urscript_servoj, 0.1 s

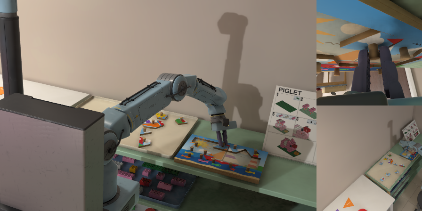R joints 14 74 -11 46 -43 90 -83, 662 -278 39, -35 -35 -87, 71 -71 0, 13. Torso joints 499. Base. Camera -910 -550 859, 86 31 -39, 37 -93 7
servoj([0.2403, 1.2857, -0.1870, 0.7979, -0.7488, 1.5713, -1.4569])
rq_move(208)
set_torso([0.499])
set_base([0.000, 0.000, 0.0000])

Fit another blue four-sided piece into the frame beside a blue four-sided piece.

servoj([0.2399, 1.2901, -0.1871, 0.7910, -0.7492, 1.5750, -1.4584])
rq_move(155)
